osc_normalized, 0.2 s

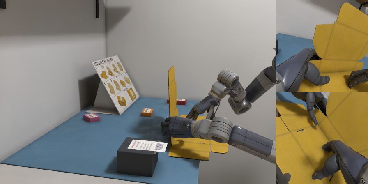R 427 -31 839, -2 -5 -100, 92 39 -4, 90, tips 15 -6 124, 21 99 126, 4 99 125, -12 100 122, -28 100 105. L 525 108 877, 22 -83 -51, -96 -10 -25, 60, tips 15 -10 124, 20 -84 125, 4 -84 125, -12 -85 122, -27 -87 109. Base. Camera 432 1205 1253, 22 -95 -21, -97 -23 1

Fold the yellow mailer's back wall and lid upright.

[0.000, 0.000, 0.000, 0.000, 0.000, 0.000, -0.97, 0.000, 0.000, 0.000, 0.007, 0.000, 0.000, -0.006, 0.002, 0.002, 0.000, 0.000, 0.000, 0.000, 0.000, 0.000, 0.015, -0.024, -0.074, 0.089, -0.203, -0.015, -0.23, 0.000, 0.000, 0.000, 0.000, 0.000, 0.000, 0.000, 0.000, 0.000, 0.000, 0.000, 0.000, 0.000, 0.000, 0.000, 0.000, 0.000, 0.000]
